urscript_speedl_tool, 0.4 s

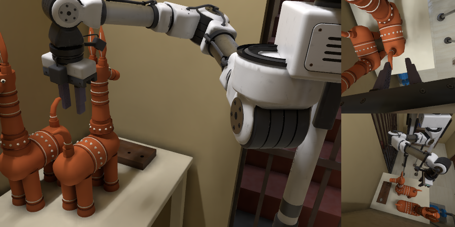R -216 283 633, -4 99 15, 91 10 -41, 32. Base. Camera 630, 2 42 91, 100 -5 0

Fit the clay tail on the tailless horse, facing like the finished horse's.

speedl(in_tool([0.017, 0.058, -0.040, 0.16, -0.06, 0.01]), a=5)
rq_move(181)
set_base([0.000, 0.000, 0.000])
